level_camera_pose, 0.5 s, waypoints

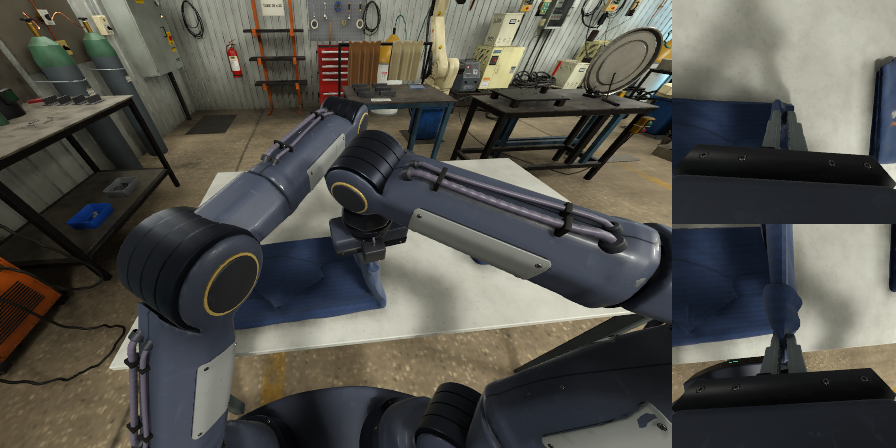R 61 338 274, 13 95 27, 98 -17 13, 8. L 36 337 492, 11 91 39, 98 -17 13, 7. Base. Camera 1338, 0 68 73, 100 0 0
R515584318513595527598483513008 L509584373511591539598483513007 B500500500

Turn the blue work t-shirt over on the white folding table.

R515584318513595527598483513007 L509584373511591539598483513004 B494630498
